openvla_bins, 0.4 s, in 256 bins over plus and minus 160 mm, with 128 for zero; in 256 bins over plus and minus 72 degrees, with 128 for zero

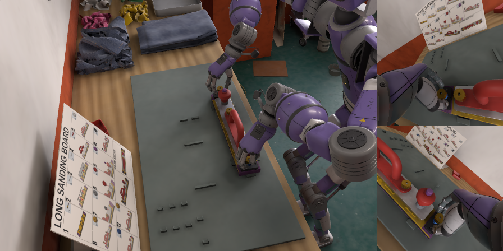R 124 -143 1360, 7 71 70, -91 34 -24, 33, tips 15 23 125, 24 70 125, 6 71 125, -10 40 66. L 187 104 1097, 6 71 70, 72 -52 46, 33, tips 15 -22 124, 24 -71 125, 6 -71 125, -10 -40 66. Base. Camera 915, -7 -71 -70

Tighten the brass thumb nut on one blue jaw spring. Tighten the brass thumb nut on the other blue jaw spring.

128 128 128 125 88 89 86 128 128 128 128 128 128 128 128 128 128 128 128 128 128 128 125 88 89 89 128 128 128 128 128 128 128 128 128 128 128 128 128 128 128
